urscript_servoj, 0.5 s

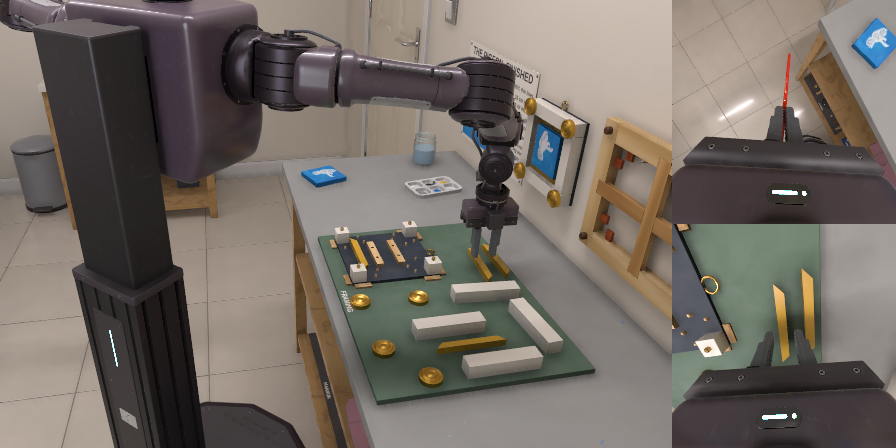R joints 83 64 -112 78 -62 3 65, 472 -451 58, 1 0 -100, 65 -76 0, 30. L joints -29 97 16 126 -59 -21 135, 440 362 197, 41 8 -91, 18 -98 0, 3. Torso joints 760. Base. Camera -651 -784 725, 74 48 -47, 55 -84 1
servoj([1.4542, 1.1200, -1.9539, 1.3575, -1.0738, 0.0492, 1.1294]) # right
rq_move(186) # right
servoj([-0.5062, 1.6968, 0.2858, 2.2027, -1.0230, -0.3659, 2.3623]) # left
rq_move(247) # left
set_torso([0.760])
set_base([0.000, 0.000, 0.0000])

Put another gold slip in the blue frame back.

servoj([1.4472, 1.1145, -1.9530, 1.3556, -1.0682, 0.0472, 1.1331]) # right
rq_move(255) # left
